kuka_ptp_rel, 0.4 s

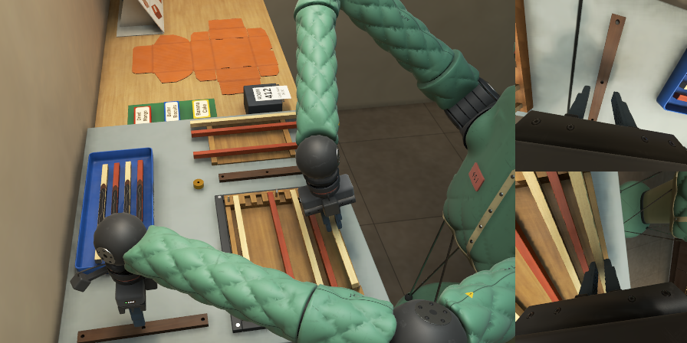R joints 134 21 -121 118 -42 66 163, 547 41 79, -25 2 -97, -97 2 25, 13. L joints 108 27 -106 66 -73 89 36, 980 189 76, 0 0 -100, -2 -100 0, 40. Torso joints 448. Camera 865 813 966, -14 -73 -67, -98 18 0

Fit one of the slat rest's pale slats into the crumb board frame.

R: PTP_REL {A1 0.01, A2 0.13, A3 -0.07, A4 0.08, A5 -0.06, A6 0.01, A7 -0.05}
R: GRIP(6.8)
